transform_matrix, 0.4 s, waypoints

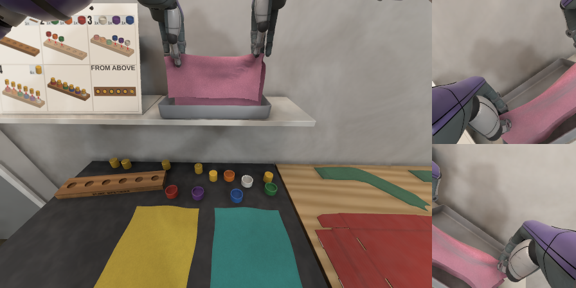R 572 -95 520, 10 0 -99, 99 -1 10, 0, tips 16 44 122, 18 56 125, 4 48 125, -12 47 122. L 573 92 500, 10 0 -99, -99 1 -10, 1, tips 16 -40 122, 21 -55 124, 4 -58 124, -13 -54 122. Base. Head 0 35. Camera 173 0 536, 82 0 -57, 0 -100 0
right matrix: 0.007 0.995 0.104 0.572 1.000 -0.007 -0.001 -0.095 0.000 0.104 -0.995 0.520; gripper: 0.000; thumb: 0.016 0.044 0.122; index: 0.018 0.056 0.125; middle: 0.004 0.048 0.125; ring: -0.012 0.047 0.122
left matrix: -0.006 -0.995 0.101 0.573 -1.000 0.006 0.003 0.092 -0.003 -0.101 -0.995 0.500; gripper: 0.001; thumb: 0.016 -0.040 0.122; index: 0.021 -0.055 0.124; middle: 0.004 -0.058 0.124; ring: -0.013 -0.054 0.122
base: 0.000 0.000 0.000
head: 0.001 0.612

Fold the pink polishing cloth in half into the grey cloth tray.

right matrix: 0.007 0.995 0.096 0.577 1.000 -0.007 0.000 -0.095 0.000 0.096 -0.995 0.508; thumb: 0.020 0.069 0.109; index: 0.020 0.038 0.116; middle: 0.005 0.039 0.120
left matrix: -0.006 -0.996 0.092 0.578 -1.000 0.006 0.003 0.091 -0.003 -0.092 -0.996 0.486; gripper: 0.000; thumb: 0.016 -0.043 0.121; index: 0.021 -0.052 0.123; middle: 0.004 -0.059 0.124
